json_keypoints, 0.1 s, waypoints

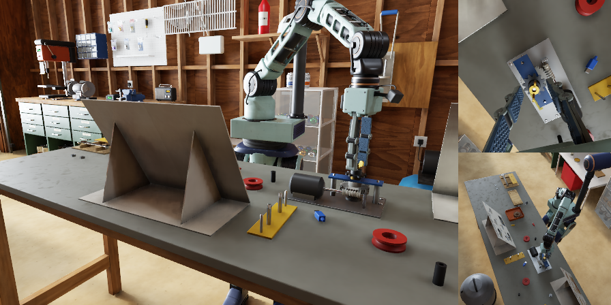R 445 426 114, 0 0 -100, 95 -32 0, 51. Base. Camera 1291 471 322, -87 -43 -24, -44 90 0
{"arm": {"points": [444.6, 426.2, 233.5, 411.0, 437.7, 113.6, 478.2, 414.8, 113.5]}, "base": [0.0, 0.0, 0.000]}

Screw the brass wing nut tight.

{"arm": {"points": [443.9, 426.6, 233.6, 410.7, 414.0, 113.6, 477.1, 439.2, 113.6]}, "base": [0.1, 0.3, 0.000]}
